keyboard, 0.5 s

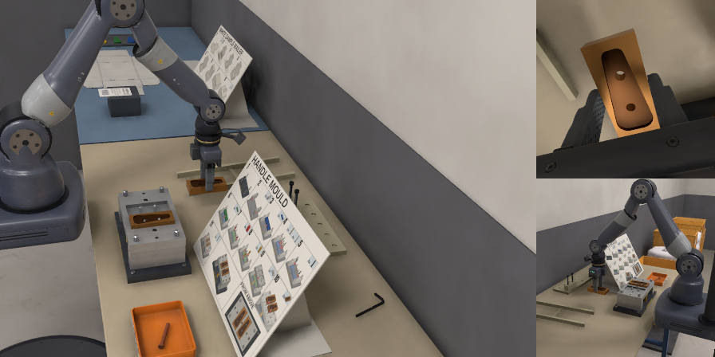R -107 799 1366, 0 100 1, 32 1 -95, 46. Base. Camera 899, 4 49 87, 100 -7 0

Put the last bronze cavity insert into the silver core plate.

> a67 r49 s68 i1 j1 x10
